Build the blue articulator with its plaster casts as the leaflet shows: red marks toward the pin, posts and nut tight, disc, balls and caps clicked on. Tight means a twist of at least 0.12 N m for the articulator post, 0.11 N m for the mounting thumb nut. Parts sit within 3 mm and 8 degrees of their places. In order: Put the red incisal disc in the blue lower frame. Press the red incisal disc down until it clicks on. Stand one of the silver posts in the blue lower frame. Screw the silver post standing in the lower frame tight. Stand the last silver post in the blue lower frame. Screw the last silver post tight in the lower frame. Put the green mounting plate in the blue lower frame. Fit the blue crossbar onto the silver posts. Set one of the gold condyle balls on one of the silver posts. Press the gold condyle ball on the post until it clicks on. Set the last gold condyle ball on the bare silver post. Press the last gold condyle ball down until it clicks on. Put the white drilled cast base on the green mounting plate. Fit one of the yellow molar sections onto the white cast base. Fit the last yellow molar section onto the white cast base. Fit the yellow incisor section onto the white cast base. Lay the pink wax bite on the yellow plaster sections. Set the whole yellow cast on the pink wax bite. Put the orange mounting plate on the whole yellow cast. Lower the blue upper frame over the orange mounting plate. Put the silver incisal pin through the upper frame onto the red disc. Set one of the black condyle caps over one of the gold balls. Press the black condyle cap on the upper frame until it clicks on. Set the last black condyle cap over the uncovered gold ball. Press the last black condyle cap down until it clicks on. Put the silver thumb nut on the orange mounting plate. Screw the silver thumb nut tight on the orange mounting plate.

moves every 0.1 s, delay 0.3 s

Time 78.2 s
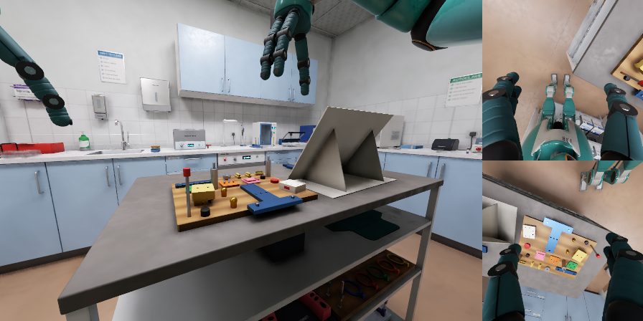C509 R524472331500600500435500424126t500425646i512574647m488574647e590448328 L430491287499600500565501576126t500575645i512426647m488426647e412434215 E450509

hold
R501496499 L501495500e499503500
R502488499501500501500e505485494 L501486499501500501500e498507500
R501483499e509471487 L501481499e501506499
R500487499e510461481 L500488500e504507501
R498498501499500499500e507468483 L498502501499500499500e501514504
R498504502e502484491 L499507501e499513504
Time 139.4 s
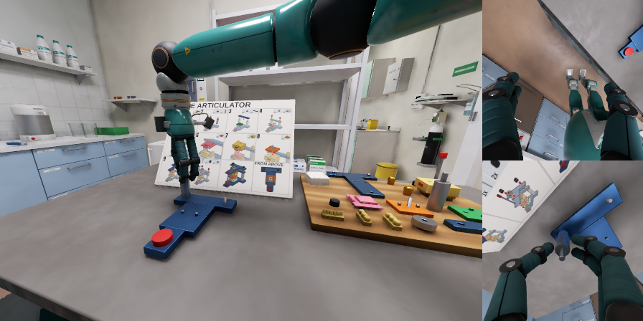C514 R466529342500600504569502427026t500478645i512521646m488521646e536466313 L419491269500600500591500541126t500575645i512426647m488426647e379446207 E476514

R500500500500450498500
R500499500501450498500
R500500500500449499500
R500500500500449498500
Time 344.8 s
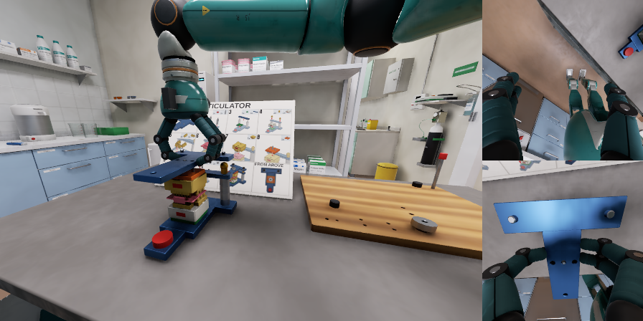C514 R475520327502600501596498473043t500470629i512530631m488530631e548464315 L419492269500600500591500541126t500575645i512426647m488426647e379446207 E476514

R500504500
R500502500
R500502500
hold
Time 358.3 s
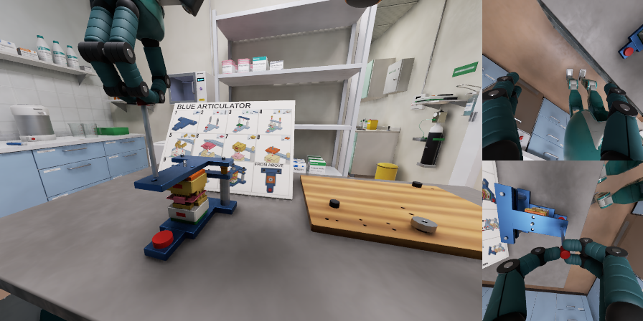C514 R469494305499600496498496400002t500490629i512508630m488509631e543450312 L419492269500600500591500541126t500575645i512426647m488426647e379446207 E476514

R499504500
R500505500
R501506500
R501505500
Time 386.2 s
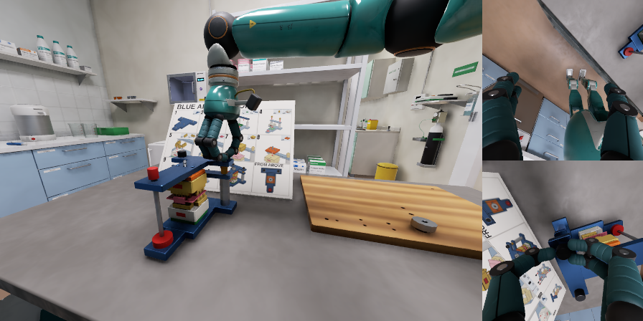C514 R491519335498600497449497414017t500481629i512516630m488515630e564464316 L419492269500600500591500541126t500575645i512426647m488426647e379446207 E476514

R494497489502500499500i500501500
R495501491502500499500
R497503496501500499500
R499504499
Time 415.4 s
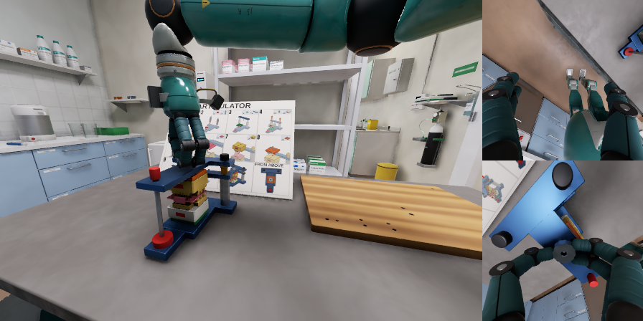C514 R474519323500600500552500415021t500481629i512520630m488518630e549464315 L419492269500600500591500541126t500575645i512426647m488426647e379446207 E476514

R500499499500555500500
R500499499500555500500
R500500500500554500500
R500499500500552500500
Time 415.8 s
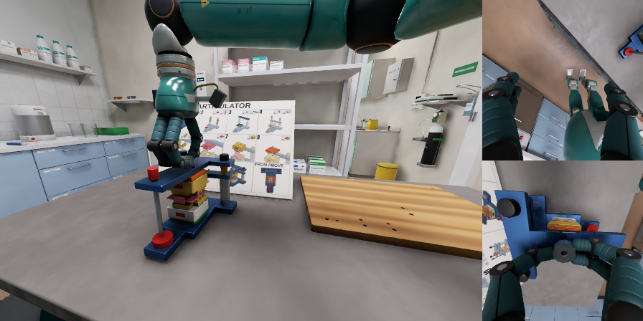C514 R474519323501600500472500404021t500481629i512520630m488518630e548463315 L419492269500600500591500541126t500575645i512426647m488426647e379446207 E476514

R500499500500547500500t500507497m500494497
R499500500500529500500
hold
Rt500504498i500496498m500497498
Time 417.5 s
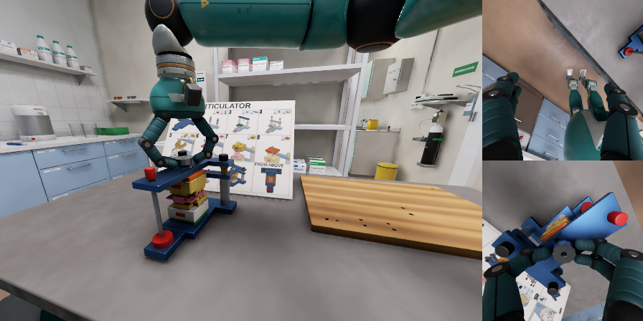C514 R474519323501600500427501431032t500475630i512525631m488524630e548463315 L419492269500600500591500541126t500575645i512426647m488426647e379446207 E476514

R500500500500446500500
R500500500500445500500
R500500500500445500500
R500500500500446500500
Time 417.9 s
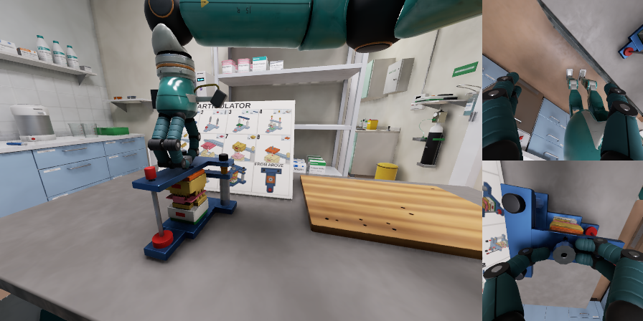C514 R474519323501600500501500400034t500474630i512525631m488525631e548463315 L419492269500600500591500541126t500575645i512426647m488426647e379446207 E476514

R500500500500446500500
R500500500500446501500
R500500500500446501500
R500500500500446500500
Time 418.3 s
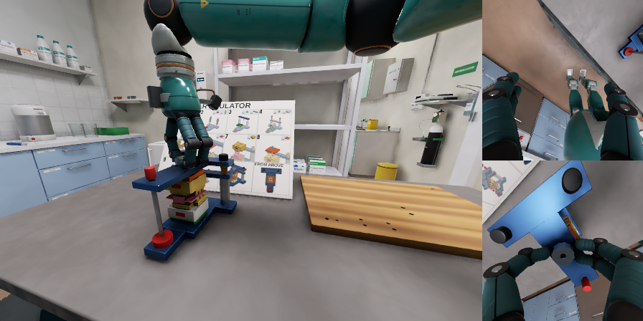C514 R474519323501600500575500434034t500474630i512525631m488525631e548464315 L419492269500600500591500541126t500575645i512426647m488426647e379446207 E476514

R500500500500446500500
R500500500500446500500
R500500500500446500500
R500500500500446500500
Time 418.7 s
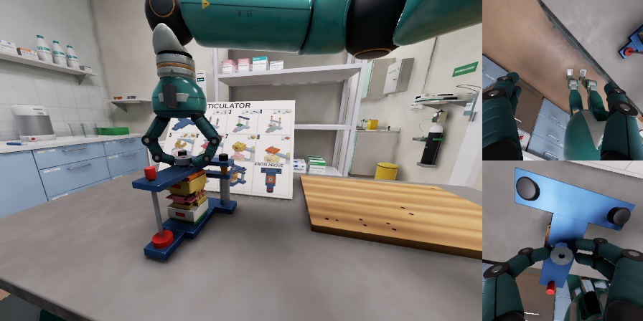C514 R474519323500600501599500511034t500474630i512525631m488525631e548465315 L419492269500600500591500541126t500575645i512426647m488426647e379446207 E476514

R500500500500446500500
R500499500500446500500
R500499500500446500500
R500500500500446500500
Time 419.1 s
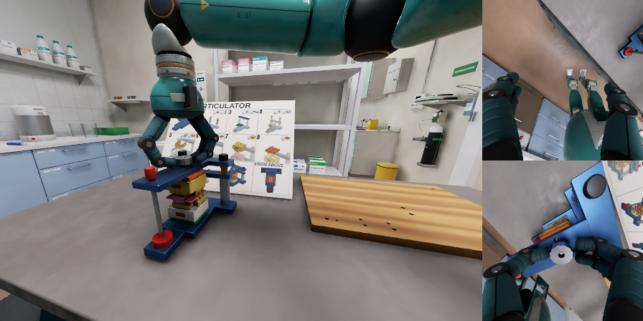C514 R474519323501600500559499580034t500474630i512525631m488525631e548466315 L419492269500600500591500541126t500575645i512426647m488426647e379446207 E476514

R500501500500445500500
R500500500500445500500
R500500500500450500500
R500500500500469500500
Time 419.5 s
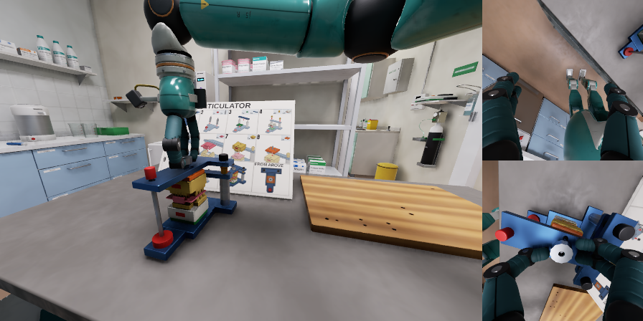C514 R474519323501600500481500598034t500474630i512525631m488525631e548466315 L419492269500600500591500541126t500575645i512426647m488426647e379446207 E476514

hold
hold
hold
Rt500509500i500491500m500492500
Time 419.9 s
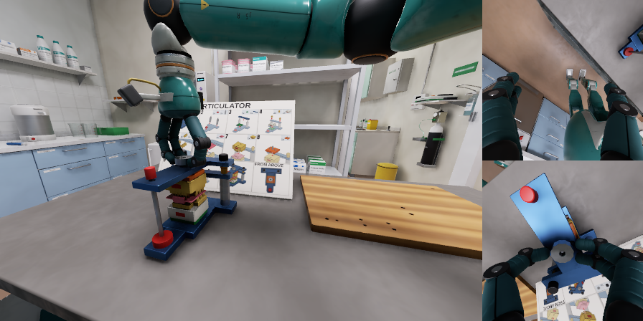C514 R474519323501600501423500564034t500474630i512525631m488525631e548466315 L419492269500600500591500541126t500575645i512426647m488426647e379446207 E476514

R500500500500502500500t500502500i500499500m500499500
R500500500500504500500t500505498i500496498m500496498
R500500500500506500500t500508496i500494497m500494497
R500501500500510500500t500512494i500491496m500491496e501497500
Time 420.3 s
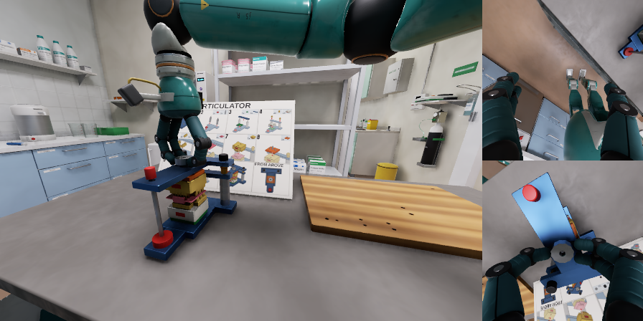C514 R474519323501600501423500564027t500477630i512521631m488522631e548466315 L419492269500600500591500541126t500575645i512426647m488426647e379446207 E476514

R500502500500516500500t500510495
R499501501500532500500t500511495i500491497m500493498
R499501501500547500500
R500501501500553500500i500491497
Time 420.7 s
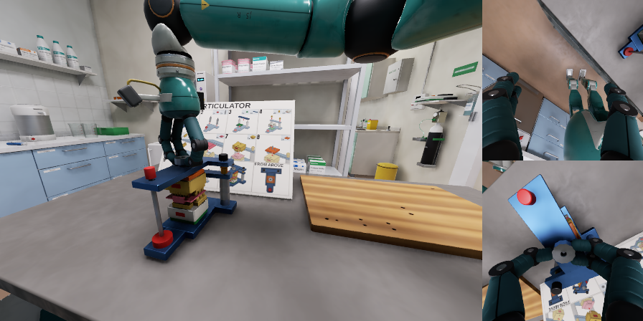C514 R474519323501600501432500573020t500481628i512519629m488518628e548466316 L419492269500600500591500541126t500575645i512426647m488426647e379446207 E476514

R500501501500554500500
R500501502500555500500
R500501502500555500500
R500501502500555500500
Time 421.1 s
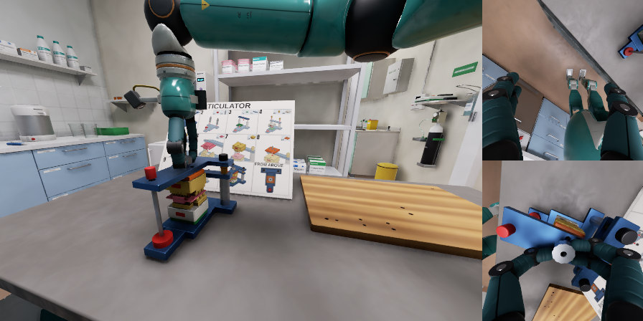C514 R474519323500600500494500600020t500481628i512519629m488517629e548466316 L419492269500600500591500541126t500575645i512426647m488426647e379446207 E476514

R500501502500555500500
R500501502500555499500
R501501502500555499500
R501501502500555500500
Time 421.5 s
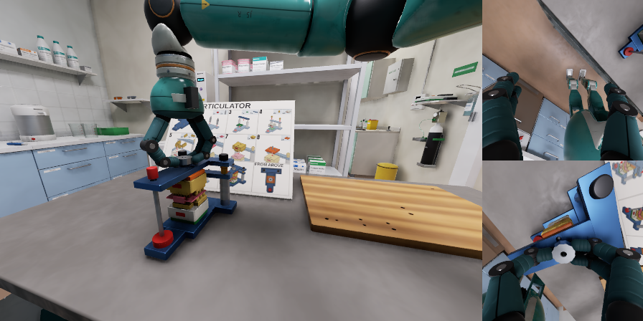C514 R474519323500600500570500571020t500481629i512519629m488517629e548465316 L419492269500600500591500541126t500575645i512426647m488426647e379446207 E476514

R501501502500555500500
R501501502500554500500
R501501501500552500500
R501501501500544500500
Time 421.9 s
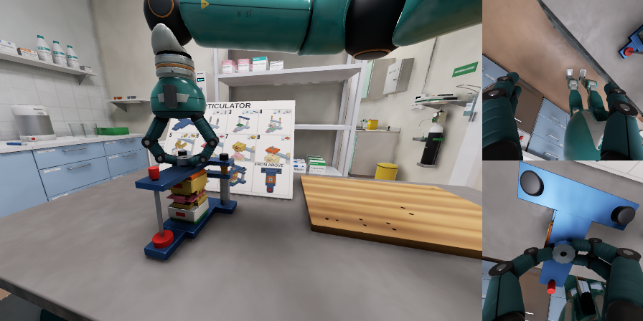C514 R474519323500600501600500496020t500481629i512519629m488517629e548465316 L419492269500600500591500541126t500575645i512426647m488426647e379446207 E476514

R501501501499535500500
R501501500499529500500
R501501500500527500500
R501501500500526499500
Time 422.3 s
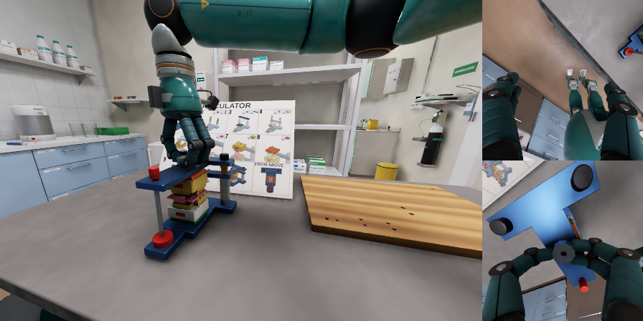C514 R474519323500600501573500431020t500481629i512519629m488517629e548464315 L419491269500600500591500541126t500575645i512426647m488426647e379446207 E476514

R501501500500525500500
R500501500500519500500e501496500
R500501500500513500500m500492497
R500500500500498500500
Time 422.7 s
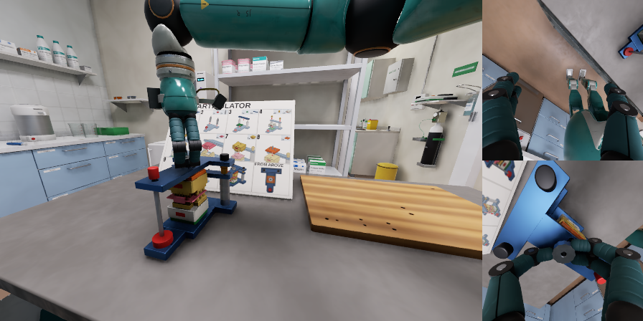C514 R474519323501600500539500408020t500481628i512518629m488518629e548464315 L419491269500600500591500541126t500575645i512426647m488426647e379446207 E476514

hold
hold
hold
hold
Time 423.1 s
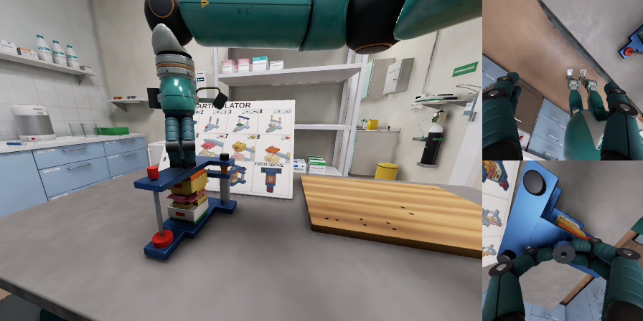C514 R474519323501600500531500405020t500481628i512518629m488518629e548463315 L419491269500600500591500541126t500575645i512426647m488426647e379446207 E476514

Rt500508496i500493497m500494497
Rt500503499i500498499m500498499
Rt500499500i500501500m500501500
Rt500498500i500502500m500502500
R500498500t500497500i500503500m500503500
R500495500t500496500i500504500m500504500
R500488500t500488501i500511500m500511500
R501480500t500490502i500509501m500509501
R502465496
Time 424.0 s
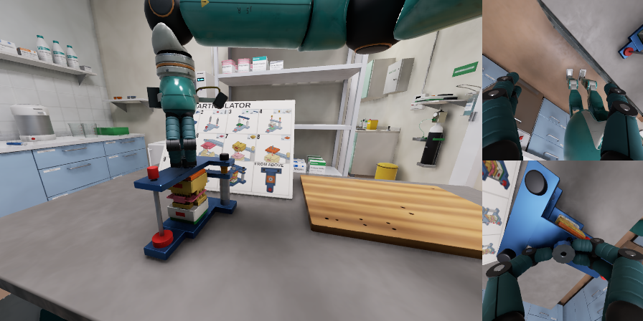C514 R474518323501600500531500405026t500478629i512521630m488521629e548463315 L419491269500600500591500541126t500575645i512426647m488426647e379446207 E476514

R502455492t500498500
R503460488t500500499
R504472486m500501500
R504483489
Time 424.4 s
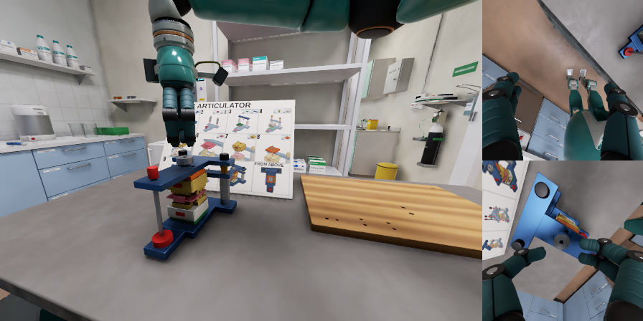C514 R475506322500600500531500405045t500467631i512530631m488530630e549458315 L419491269500600500591500541126t500575645i512426647m488426647e379446207 E476514

R503490493
R501495496
R500498498
hold
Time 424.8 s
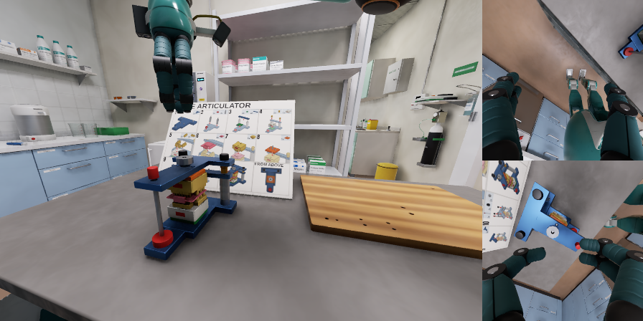C514 R476495317500600500531500405046t500468629i512531631m488531630e550451314 L419491269500600500591500541126t500575645i512426647m488426647e379446207 E476514

hold
R500500500
hold
hold
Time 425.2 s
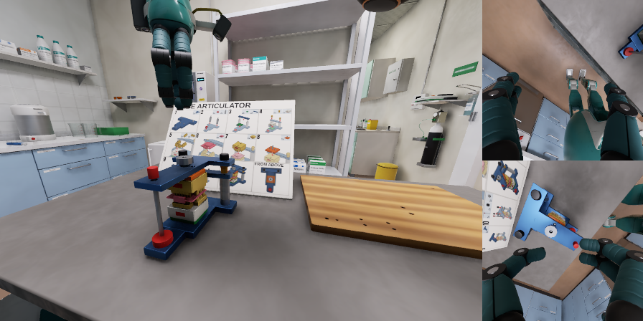C514 R476494316500600500531500405046t500468629i512531631m488531630e550450314 L419491269500600500591500541126t500575645i512426647m488426647e379446207 E476514

hold
hold
hold
hold
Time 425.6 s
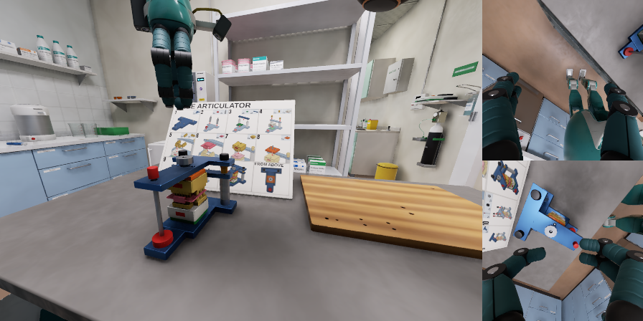C514 R476494316500600500531500405046t500468629i512531631m488531630e550450314 L419491269500600500591500541126t500575645i512426647m488426647e379446207 E476514

hold
hold
hold
hold
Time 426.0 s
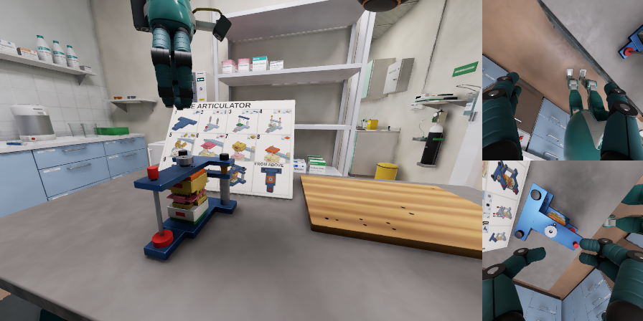C514 R476494316500600500531500405046t500468629i512531631m488531630e550450314 L419491269500600500591500541126t500575645i512426647m488426647e379446207 E476514

done
